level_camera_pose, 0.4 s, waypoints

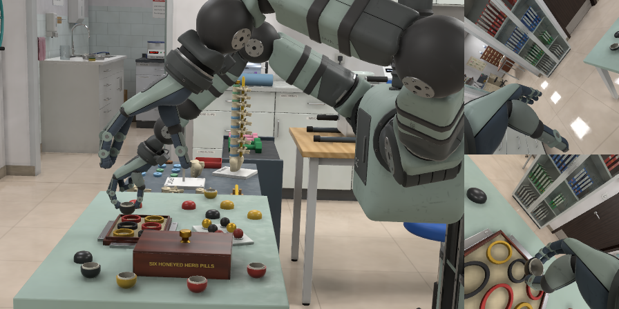R -233 412 1492, 1 100 1, -100 1 4, 32, tips 13 16 104, 20 60 106, 5 61 105, -9 35 48. L -105 173 843, 0 100 0, 100 0 -4, 81, tips 13 10 103, 18 -89 104, 3 -89 105, -11 -90 102. Base. Camera 482, 1 19 98, 100 -3 0
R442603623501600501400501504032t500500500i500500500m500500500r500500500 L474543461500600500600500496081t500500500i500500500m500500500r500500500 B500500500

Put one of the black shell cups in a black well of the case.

R442608622501600501400501504018t499500500i500499500m500499500
